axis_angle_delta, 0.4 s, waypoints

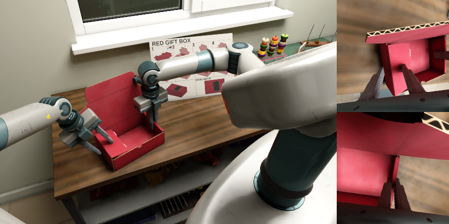R 589 -200 46, 0 0 -100, -11 -99 0, 8. L 613 20 76, -4 -40 -92, -9 -91 40, 50. Base. Camera 35 236 751, 54 -51 -67, -69 -72 0

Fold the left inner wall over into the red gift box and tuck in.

right position: 0.0 0.0 -0.2; rotation: 0.39 0.19 0.90 0.6; gripper: 0.0
left position: -0.1 -1.6 -2.4; rotation: 1.00 -0.10 0.00 20.3
base: 0.0 0.0 0.0
